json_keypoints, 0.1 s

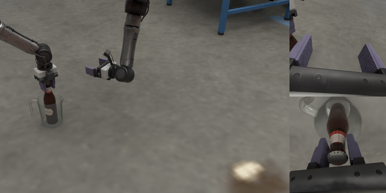R -162 -207 214, 0 0 -100, -50 87 0, 36. L -193 25 285, -71 -71 -5, -71 71 0, 94. Base. Camera 1311 -131 1109, -80 22 -55, 24 97 4
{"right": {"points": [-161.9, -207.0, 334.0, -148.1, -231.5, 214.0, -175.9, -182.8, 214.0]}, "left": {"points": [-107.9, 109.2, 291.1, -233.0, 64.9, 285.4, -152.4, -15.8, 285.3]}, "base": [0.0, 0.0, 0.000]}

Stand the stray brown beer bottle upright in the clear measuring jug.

{"right": {"points": [-162.0, -208.0, 333.0, -144.3, -239.1, 213.0, -179.7, -177.2, 213.0]}, "left": {"points": [-107.9, 108.9, 291.3, -233.0, 64.6, 285.7, -152.5, -16.1, 285.5]}, "base": [-0.2, -0.1, 0.000]}
